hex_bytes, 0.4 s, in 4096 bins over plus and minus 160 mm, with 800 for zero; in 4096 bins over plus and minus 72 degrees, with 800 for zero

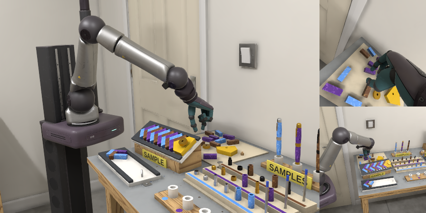R 136 370 1250, 0 100 0, 80 0 59, 11, tips 15 29 124, 15 66 126, 6 44 74, -10 40 66, -21 39 59. Base. Camera 1295, -1 22 98, 100 4 0

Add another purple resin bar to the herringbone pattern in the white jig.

7D38F08C580380271EE34800800800800800800800800800800800800800800800800800800
